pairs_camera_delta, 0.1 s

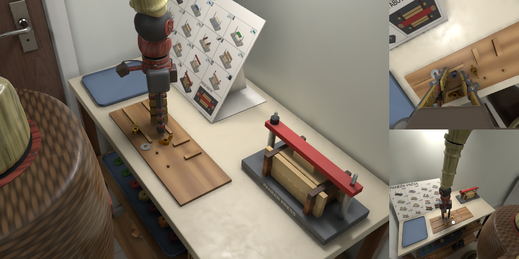R -90 -22 1086, 0 76 65, 17 65 -74, 30. Camera 732, 0 -75 -66

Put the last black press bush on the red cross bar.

position x=+0 y=+1 z=+0 rotation rx=+0.0 ry=+0.1 rz=-0.1 grip=-19
